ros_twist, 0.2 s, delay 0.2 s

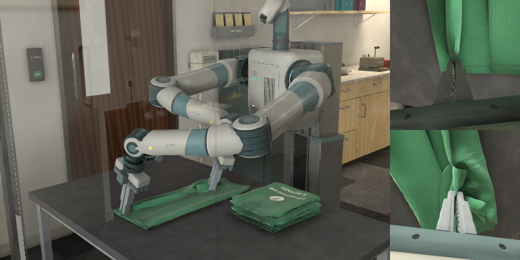R 396 76 31, 10 -36 -93, -23 -91 33, 5. L 732 105 22, 10 -36 -93, -26 89 -37, 4. Base. Camera 1114 1440 610, -42 -88 -23, -90 44 -2

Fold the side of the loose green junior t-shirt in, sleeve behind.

right_twist: {linear: {x: 0.014, y: -0.061, z: 0.062}, angular: {x: 0.11, y: 0.12, z: 0.28}}
right_gripper: {position: 0.006}
left_twist: {linear: {x: 0.007, y: -0.022, z: 0.022}, angular: {x: 0.14, y: 0.05, z: 0.00}}
left_gripper: {position: 0.000}
cmd_vel: {linear: {x: 0.000, y: 0.000}, angular: {z: 0.00}}
